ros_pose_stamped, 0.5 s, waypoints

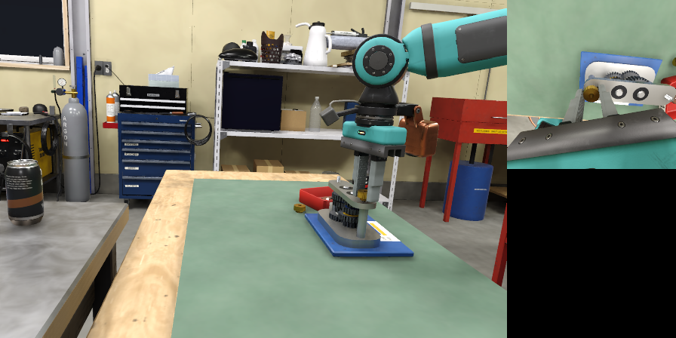R 465 -457 925, 0 0 -100, -2 -100 0, 27. Camera 951 54 1098, -44 -87 -21, -90 44 5
pose: {position: {x: 0.4654, y: -0.4566, z: 0.9246}, orientation: {x: -1.000, y: 0.009, z: 0.001, w: 0.000}}
gripper: {position: 0.0268}

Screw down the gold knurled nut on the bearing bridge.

pose: {position: {x: 0.4658, y: -0.4567, z: 0.9252}, orientation: {x: -0.948, y: 0.317, z: 0.002, w: 0.001}}
gripper: {position: 0.0418}
